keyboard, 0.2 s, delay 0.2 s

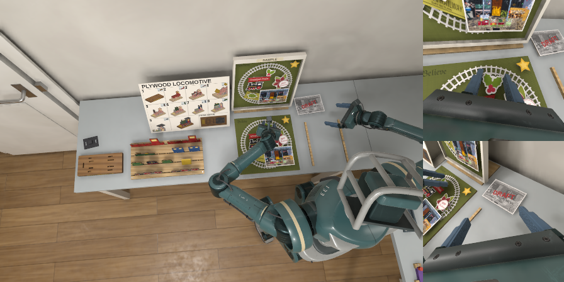R 595 1276 530, -57 71 42, 58 -1 81, 107. L 288 1350 505, 19 71 68, 96 0 -27, 45. Base. Camera 1398, -1 96 29, 100 1 0

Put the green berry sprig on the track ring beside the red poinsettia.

L> a2 f8 w1 q1 x5
